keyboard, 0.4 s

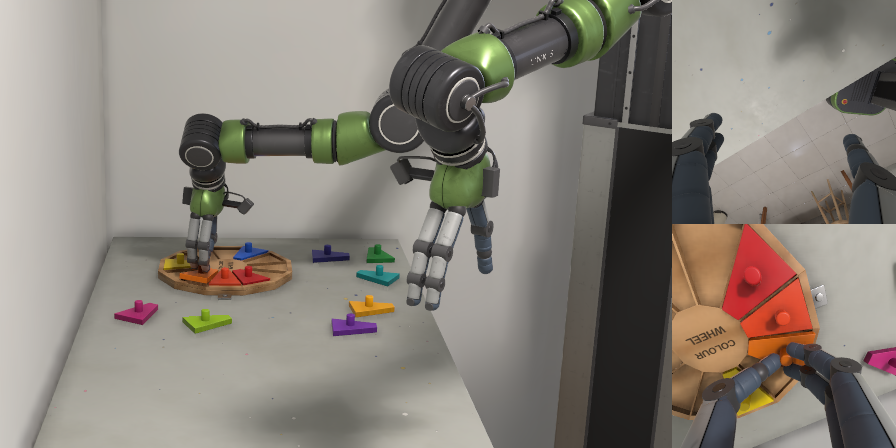R -222 635 1934, -8 99 -13, -18 -14 -97, 3, tips 0 -11 145, 12 11 147, -12 6 146. L 149 404 1202, 0 100 0, 56 0 83, 126, tips 0 75 145, 12 -74 147, -12 -74 147. Base. Camera 680, 1 28 96, 100 -3 0

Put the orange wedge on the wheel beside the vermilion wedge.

R> a1 f4 s2 i4 l2 z2 thumb 0 -5 1 index 0 7 2 middle 0 1 0
